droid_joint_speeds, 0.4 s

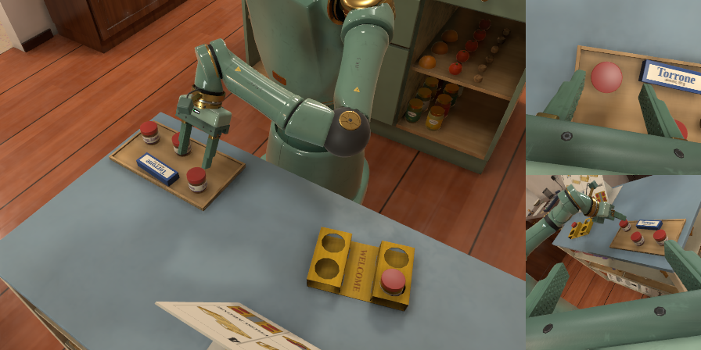R joints 10 65 41 142 -80 75 -13, 373 -223 1094, 41 85 -34, 78 -52 -36, 110. L joints 80 40 -66 119 95 -127 -55, 546 181 875, 45 10 -89, 22 -97 1, 62. Torso joints 208. Base. Camera 836 835 1568, -39 -55 -74, -78 62 -4

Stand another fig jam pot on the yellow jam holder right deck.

[0.00, 0.00, 0.00, 0.00, 0.00, 0.00, 0.00, 0.00, -0.01, 0.02, 0.03, -0.06, -0.04, 0.04, -0.06, 0.44, 0.000, 0.000, 0.000, 0.000]
